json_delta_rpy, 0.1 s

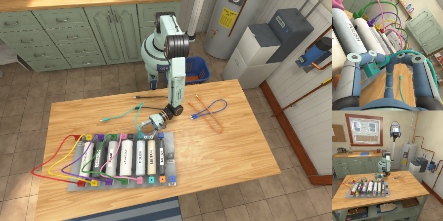R 603 -254 106, 45 -89 -4, -84 -44 33, 9, tips 0 -15 134, 8 8 132, -5 9 132. Base. Camera 884 -197 937, -42 12 -90, 19 98 4

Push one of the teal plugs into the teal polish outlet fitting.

{"arm": {"position": {"x": -0.2, "y": -1.8, "z": -1.7}, "grip": 0.00}}
